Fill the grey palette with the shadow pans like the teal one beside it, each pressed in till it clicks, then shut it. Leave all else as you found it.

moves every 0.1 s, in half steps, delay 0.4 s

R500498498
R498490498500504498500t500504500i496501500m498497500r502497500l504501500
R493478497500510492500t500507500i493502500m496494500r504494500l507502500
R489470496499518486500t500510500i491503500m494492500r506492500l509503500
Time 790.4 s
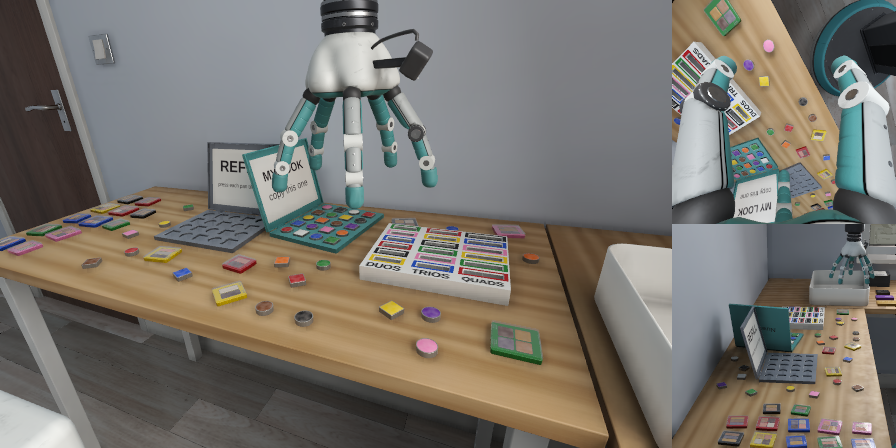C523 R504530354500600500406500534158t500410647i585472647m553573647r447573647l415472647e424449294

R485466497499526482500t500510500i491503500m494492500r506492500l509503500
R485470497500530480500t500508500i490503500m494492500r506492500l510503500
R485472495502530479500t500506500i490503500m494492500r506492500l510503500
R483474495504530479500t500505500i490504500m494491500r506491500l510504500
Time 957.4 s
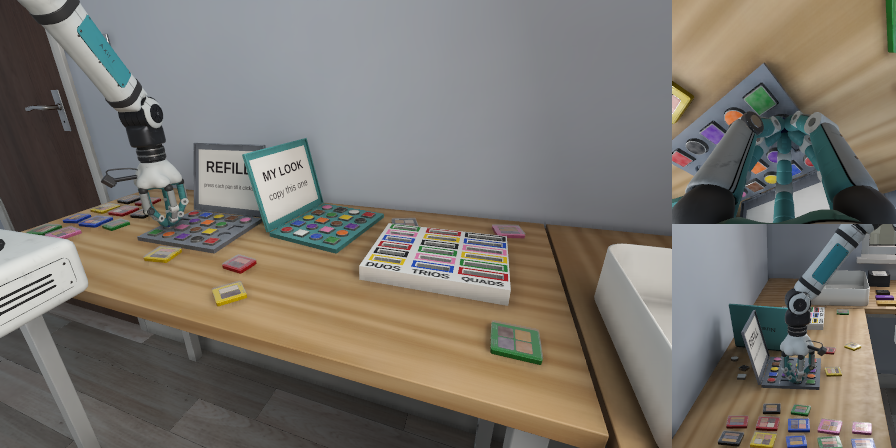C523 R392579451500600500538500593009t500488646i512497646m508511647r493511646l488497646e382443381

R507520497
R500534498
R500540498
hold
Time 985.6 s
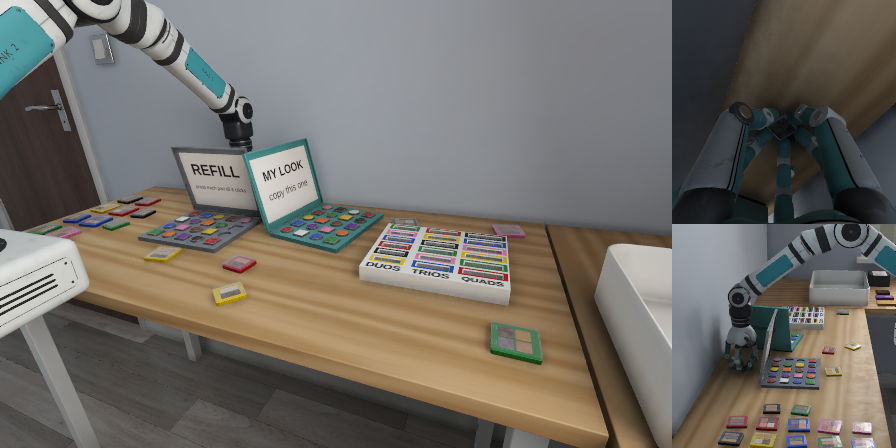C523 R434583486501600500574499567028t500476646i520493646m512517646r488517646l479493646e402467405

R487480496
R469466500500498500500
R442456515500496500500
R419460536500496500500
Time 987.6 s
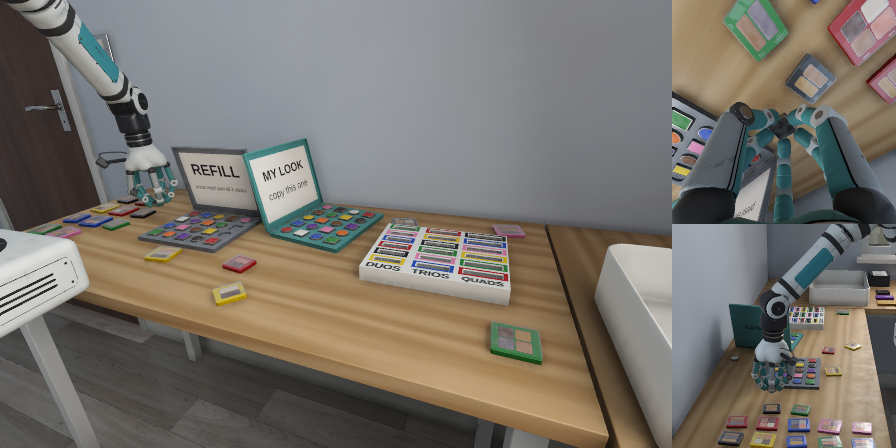C523 R374574470504600504554495584027t500477647i520493646m512517646r488517646l480493646e375447388

R619498461500490498500
R619498462500492498500i494501497m499495498r502496498l507501497
R619498462499492496500
R619500462499492496500
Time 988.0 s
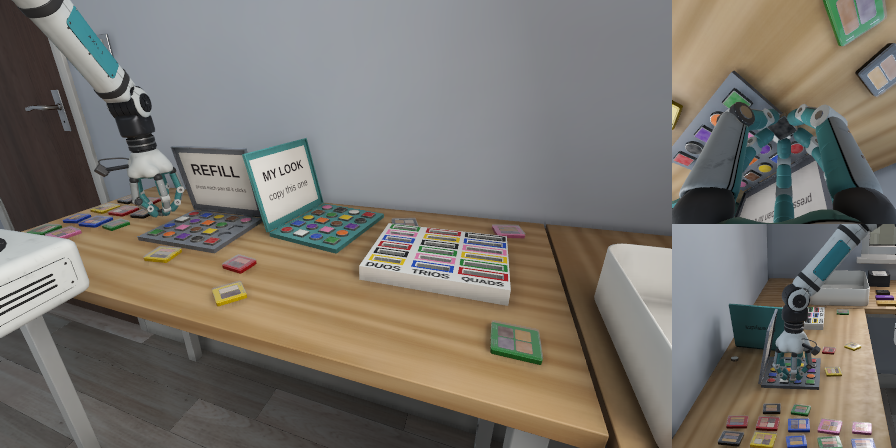C523 R393574455504600505547494588027t500477647i520493646m512517646r488517646l480493646e381441378

R614504468500492498500
R603510474502492498500
R573520490
R541524502500498498500
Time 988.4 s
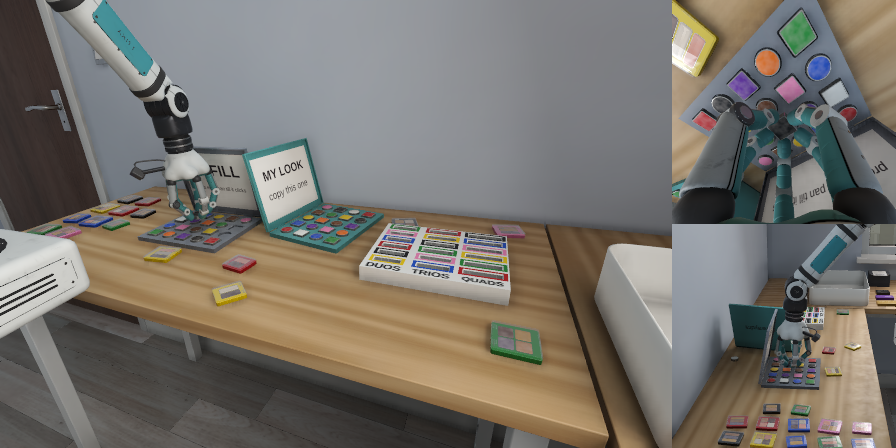C523 R418574447505600505541493591027t500477647i520493646m513517646r488517646l480493646e390441375

R517516505
hold
R500498498
hold
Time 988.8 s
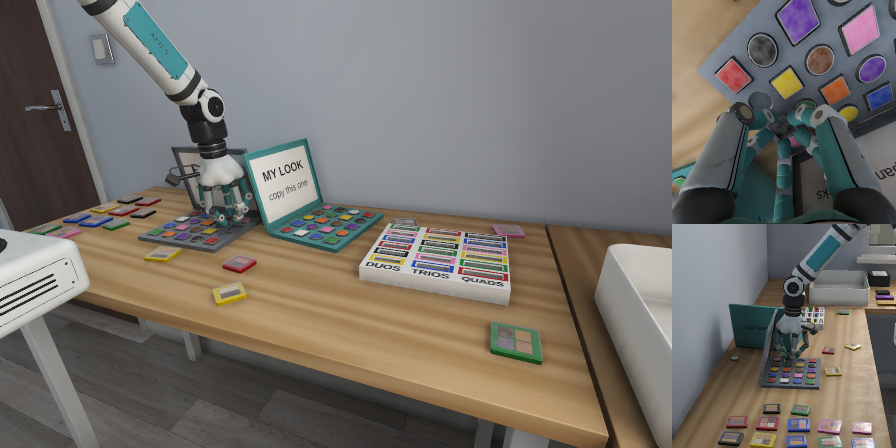C523 R434578445505600506538493592027t500477647i520493646m513516646r488517646l480493646e397444377

Rt500504498i496501498m499497499r501497499l505501498
R502502498t500501499i499500499m500499499r500499499l502500499
R502504498500502500500t500499500i501500500m500501500r500501500l499500500
R502504498
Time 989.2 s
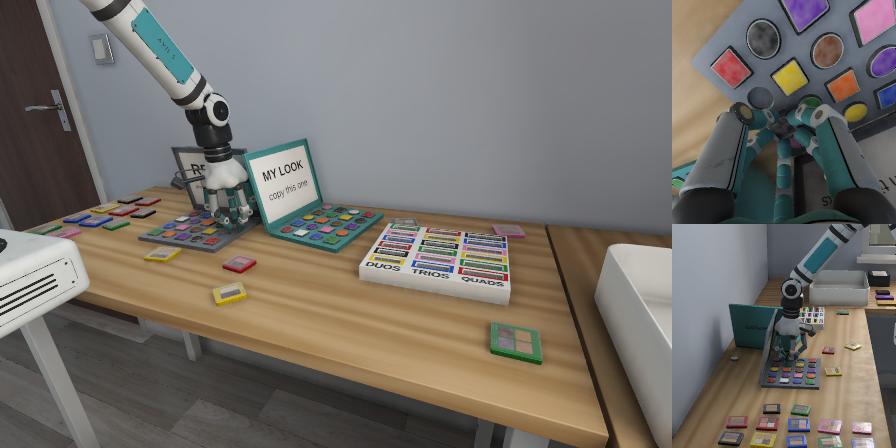C523 R435578445505600506538493592027t500477647i520493646m513516646r488517646l480493646e397444378

Rt500499500m501501500r499501500l499500500
R500496498t500499500i501500500
R500492498t500497500i503499500m502502500r498502500l497499500
R500488498t500497500m502502500r498502500
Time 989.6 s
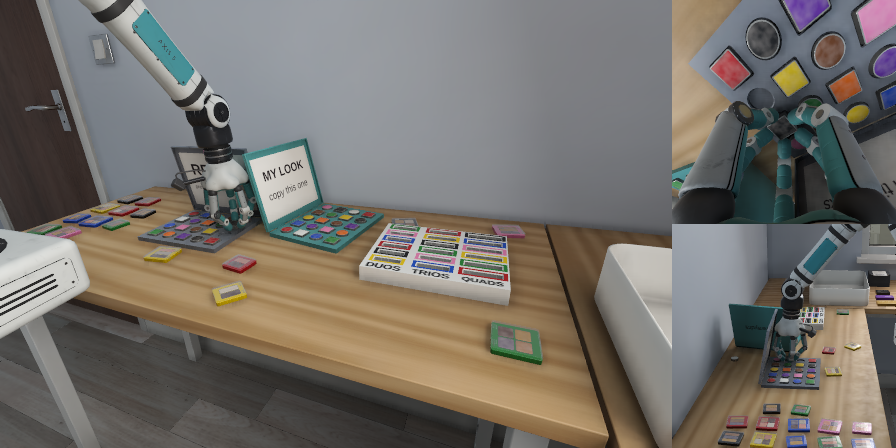C523 R435579445505600505538493592030t500475647i521493646m513518646r488518646l479493647e398444379

R497484496t500498500i503499500m502503500r498503500l496499500
R478480494i503499500r498502500
R452476493m501502500
R419480504
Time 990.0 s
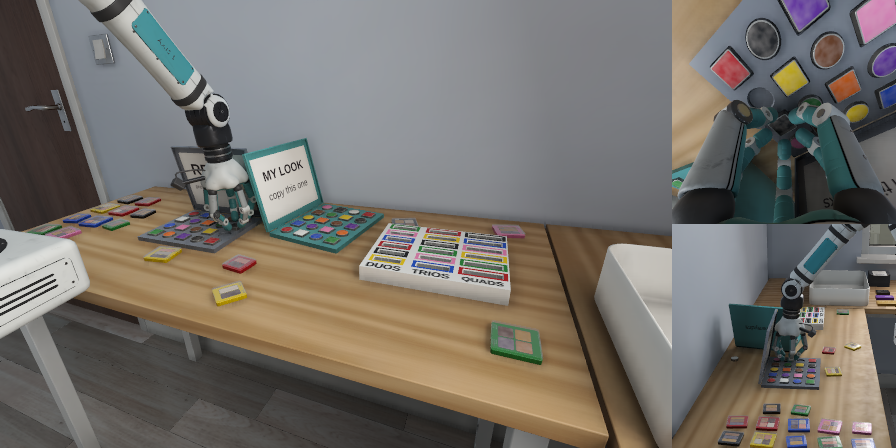C523 R435578445505600505538493592034t500473647i523492646m515519646r486520646l476492647e397444378

R396490518
R385496529
R384498533498500502500
R384498533
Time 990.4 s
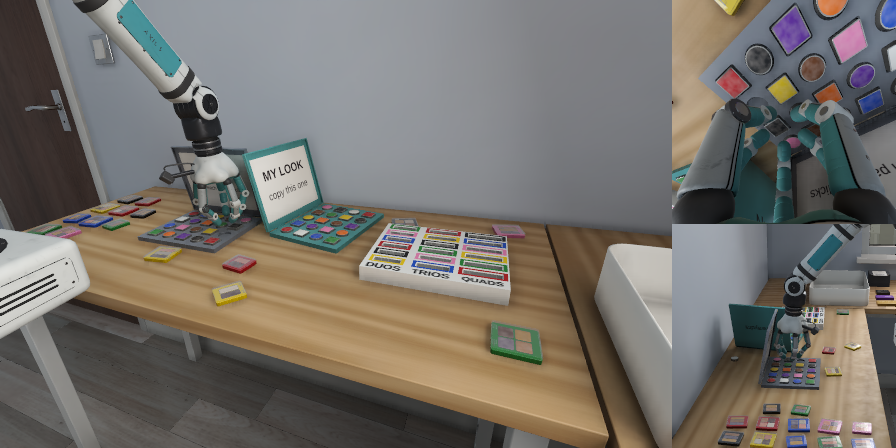C523 R425574445506600506538493592038t500472647i526491646m516522646r484522646l474492647e392441374

R384498533
R387498536
R393498547499500504500
R412498570
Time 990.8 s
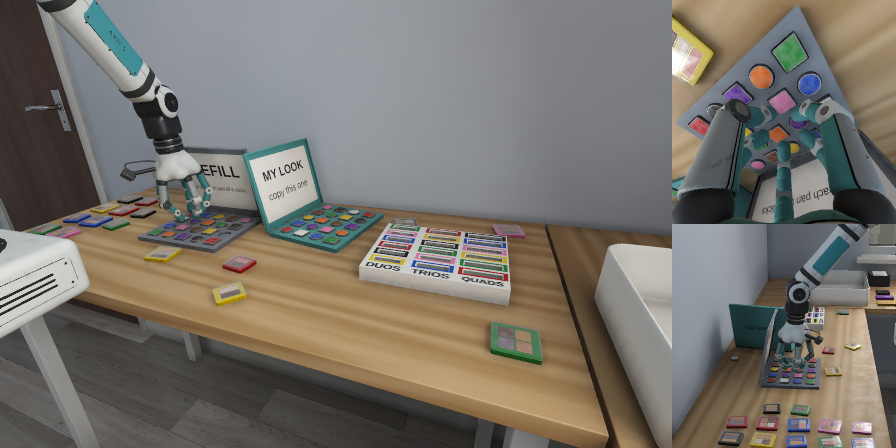C523 R400574452506600505539494592039t500472647i526491646m516522646r484522646l474492647e383441376

R434498590
R468498606
R500498614499498504500
R530498612
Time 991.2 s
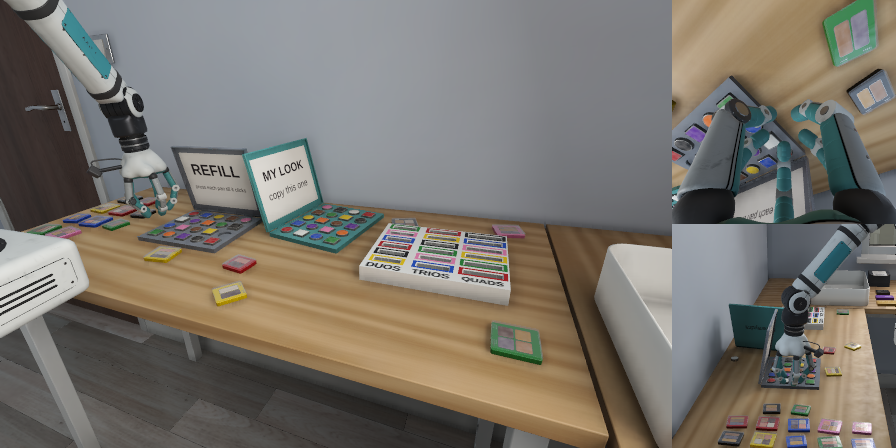C523 R377574463505600504539495592039t500472647i526491646m516522646r484522646l474492647e376444384

R551498604
R575498583
R599498558500500502500
R613496525
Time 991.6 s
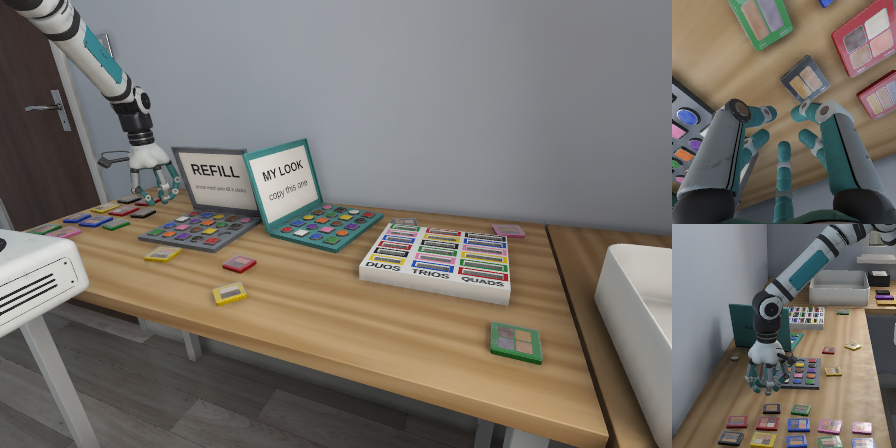C523 R376574487503600502538497592039t500472647i526491646m516522646r484522646l474492647e376456400

R620496499500500500500
R621498481500500500500
R619498475
R619498473500500500500
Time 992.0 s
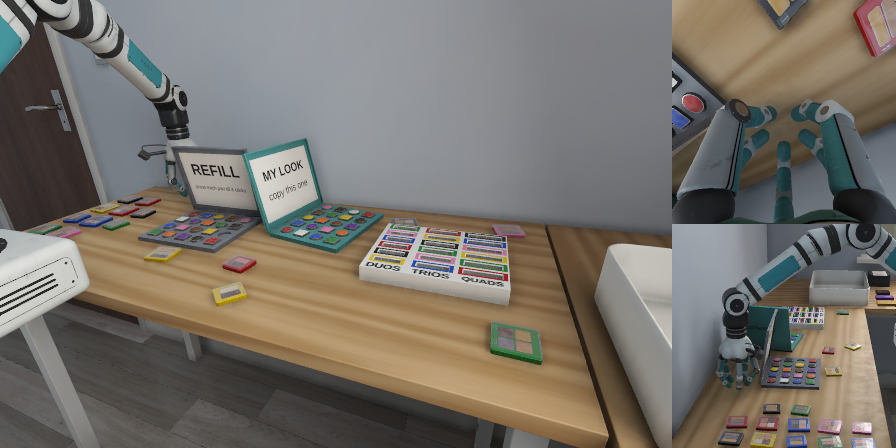C523 R395574500501600502538498592039t500472647i526491646m516522646r484522646l474492647e384465408

R619498473
R619498473498500500500
R619498473
R613506474
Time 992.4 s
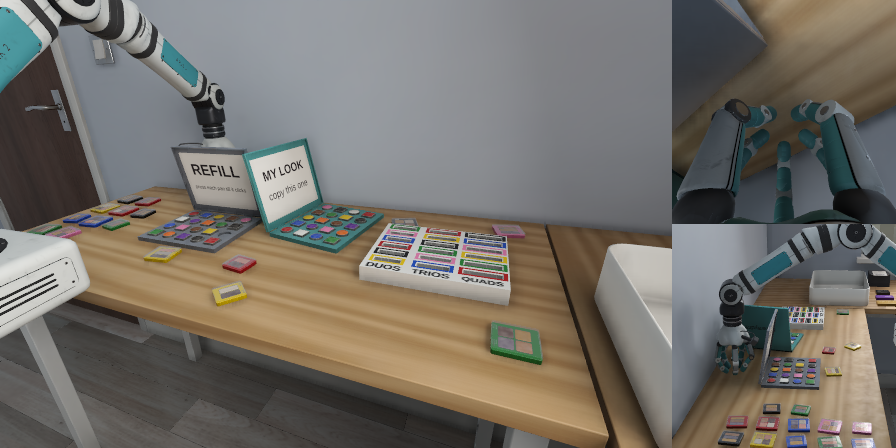C523 R421574496501600501538499592039t500472647i526491646m516522646r484522646l474492647e395466407

R600514478500500500500
R569524489
R536526497
R512518500
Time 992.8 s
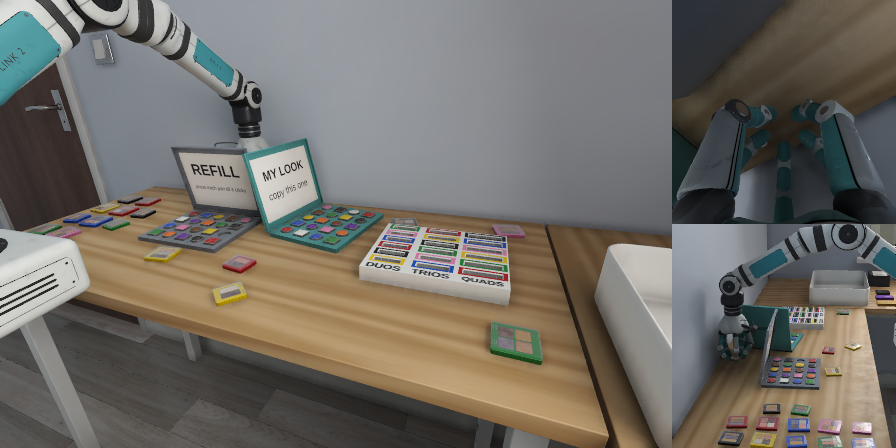C523 R446574491500600500538500593039t500472647i526491646m516522646r484522646l474492647e407470405

hold
hold
hold
R502504500t500504500i497501500m498498500r502498500l504501500
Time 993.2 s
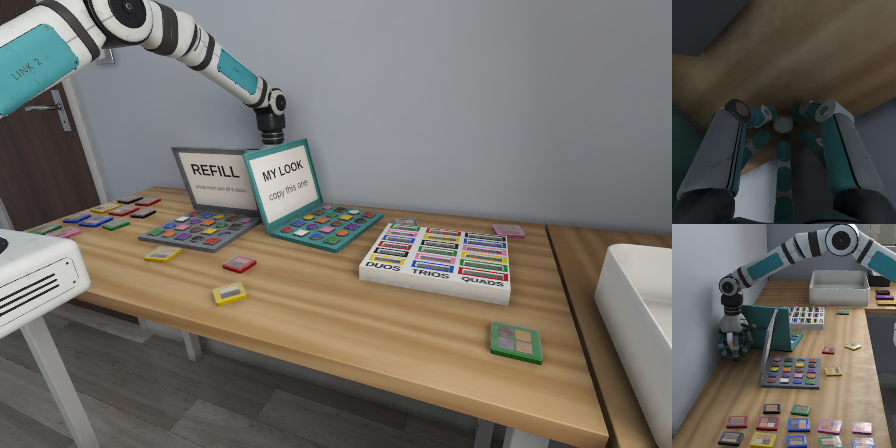C523 R456579489500600500538500593039t500472647i526491646m516522646r484522646l474492647e412475407

R502512502t500505500i496502500m497497500r502496500l505501500
R502518500t500505500i496502500m497497500r502496500l505502500
R500518498t500505500i496502500m497496500r503496500l505502500
Rt500505500i496501500m497496500r503496500l505502500
R500506498t500505500i496501500m497496500r503496500l505502500
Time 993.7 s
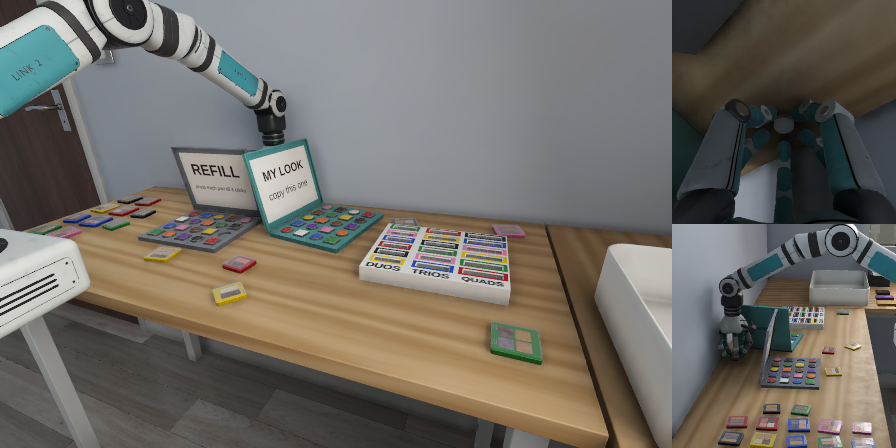C523 R456580490500600500538500592036t500474647i525491646m515521646r485521646l475492647e412476407

Rt500501500i495501500m500499500r502498500l506501500
Rt500502499i499500499m499498499r501498499l503501499
Rt500505497i494502496m496494496r504494496l507502496
R498506498t500506497m495494496
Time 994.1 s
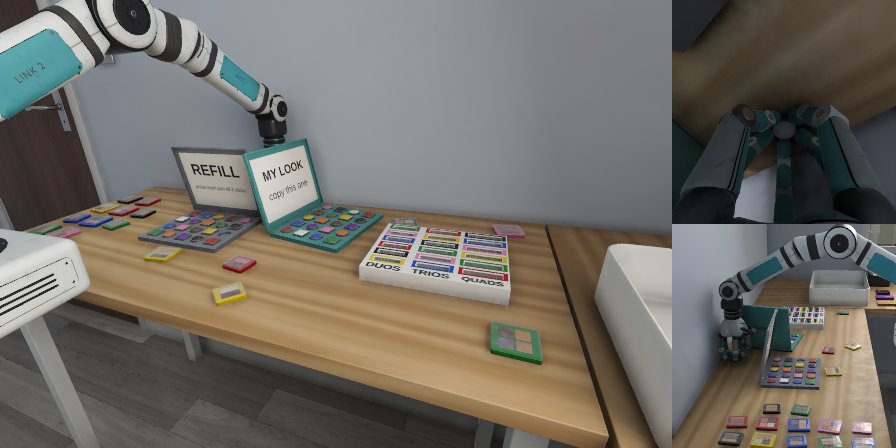C523 R456582490500600500538500592026t500480647i521493647m512517647r488517647l480494647e413477408

R498500498i494502497
R495492497
R488478488
R474464481
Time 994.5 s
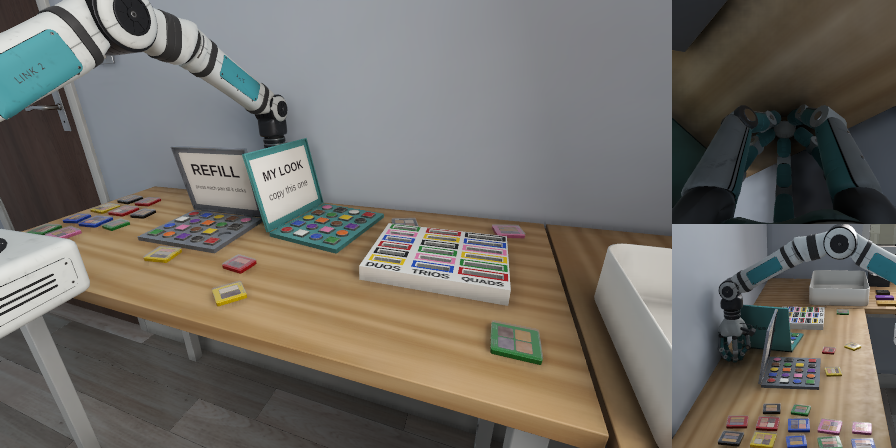C523 R456583490501600500538500592024t500480647i520494646m512517647r488516646l482494647e413477408

R442454483
R409454491
R388470512
R384488531
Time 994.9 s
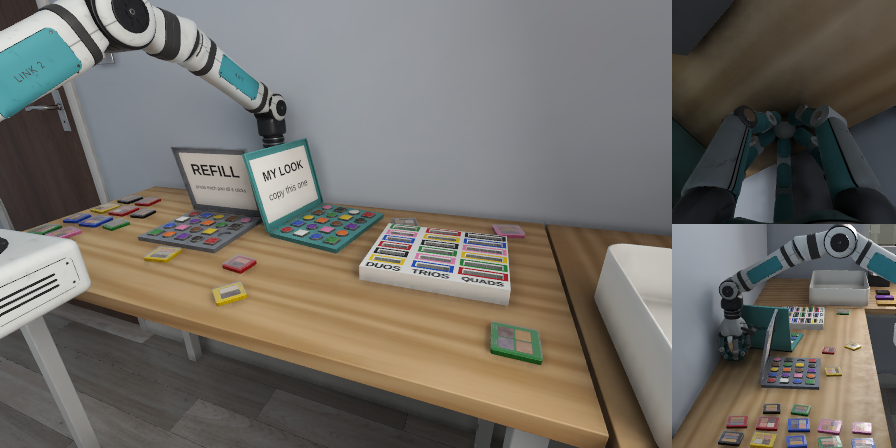C523 R454580488500600500538500592024t500481647i519494646m512516646r488516646l482494647e411472406

R381498539
R382498541
R381498539
R382500533
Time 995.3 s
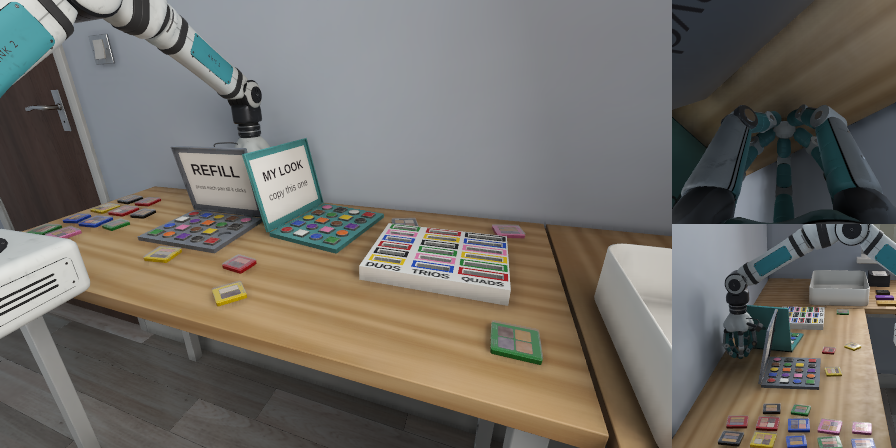C523 R435573489501600500538499592024t500481647i519494646m512516646r488516646l482494647e400464404

R381498517
R379498497
R386496467
R398498436
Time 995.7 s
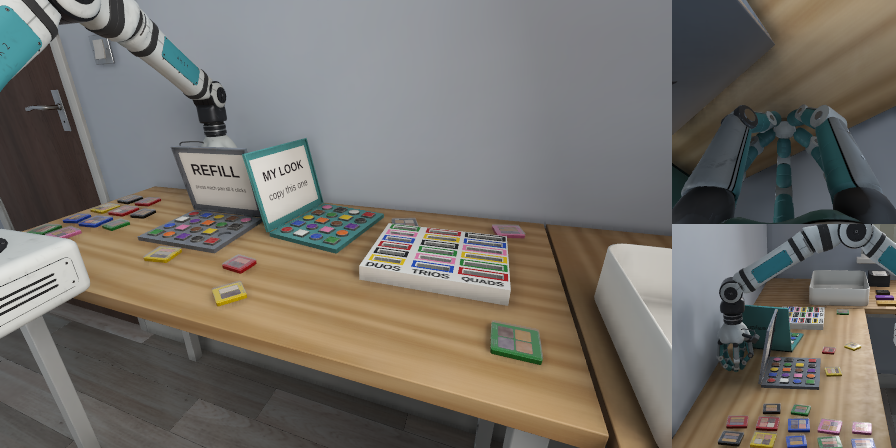C523 R409573498501600500538500592024t500481647i519494646m512516646r488516646l482494647e389466408

R414496413
R431498397
R460498388
R491498382
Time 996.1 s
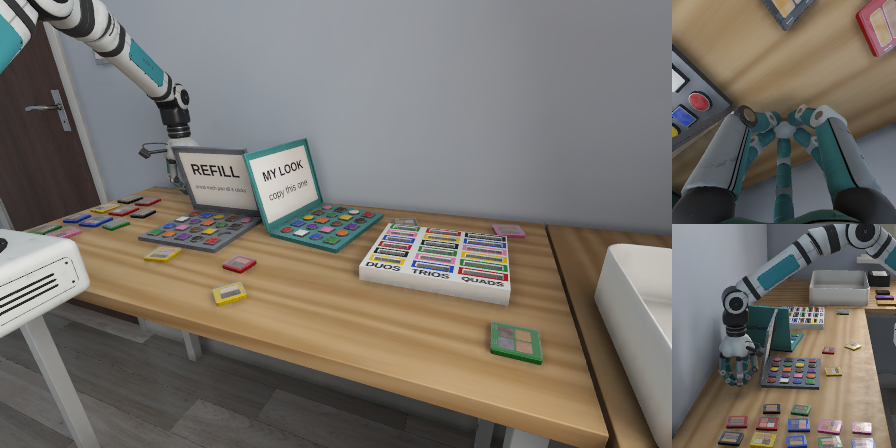C523 R384573495501600500538500592024t500481647i519494646m512516646r488516646l482494647e378460404

R536498391
R576498408
R600498426
R610498438
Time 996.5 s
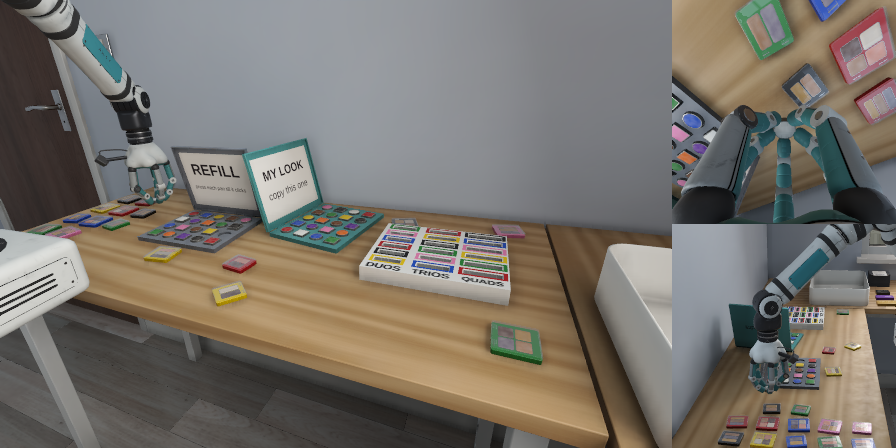C523 R371573473501600501538499592024t500481647i519494646m512516646r488516646l482494647e375447389

R615498443
R615498443
R613500443
R612502446
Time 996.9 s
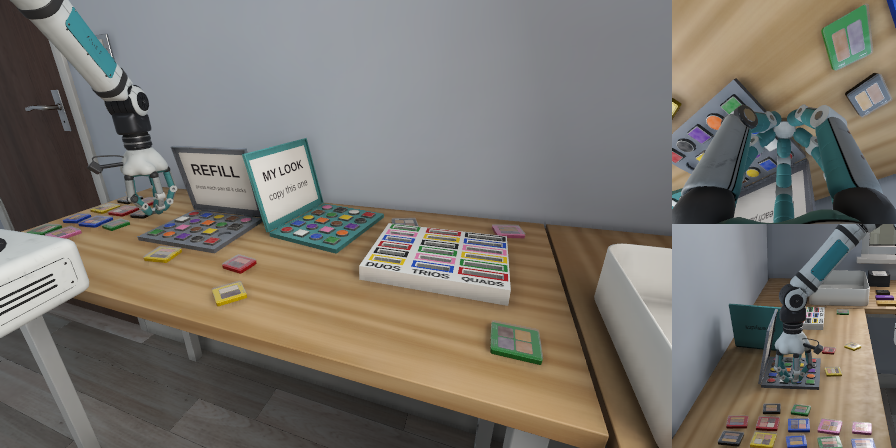C523 R387573455500600501538499592024t500481647i519494646m512516646r488516646l482494647e381441378

R607510453
R596520459
R570526472
R546524483
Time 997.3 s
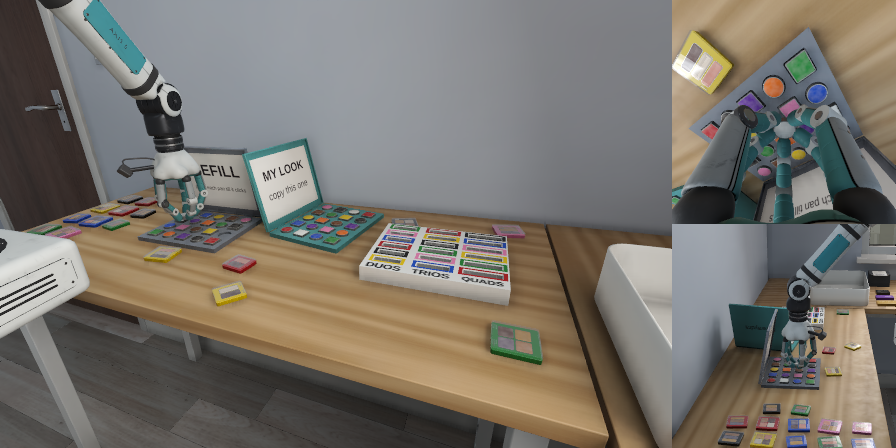C523 R411573443499600501538500592024t500481647i519494646m512516646r488516646l482494647e389440372

R523514493
hold
R500498498
hold
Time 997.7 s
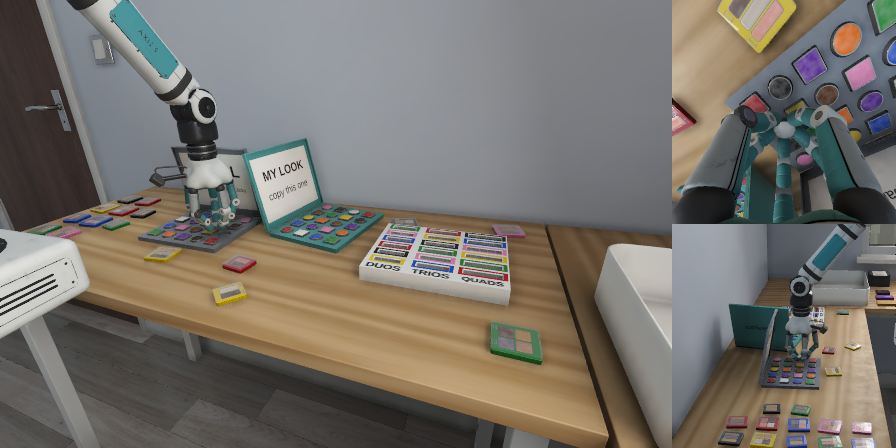C523 R429578435499600500538500592024t500481647i519494646m512516646r488516646l482494647e396442374

Rt500504498i496501498m497496498r502496498l505502497
R502502498t500501499i499500499m499499499r501499499l502501499
R504504497t500499500i501500500m500501500r500501500l499500500
hold
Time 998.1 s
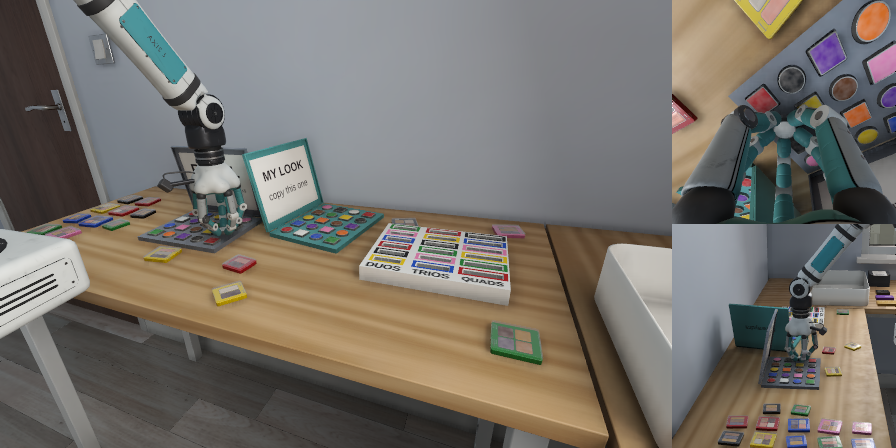C523 R431579435500600500538500593024t500481647i519494646m512516646r488516646l482494647e396442374

Rt500499500i501500500m500501500r499500500
Rt500499500m501501500r499501500l499499500
R500494498t500497500i503499500m502502500r498502500l497499500
R500488498t500497500m502502500r498503500l497499500
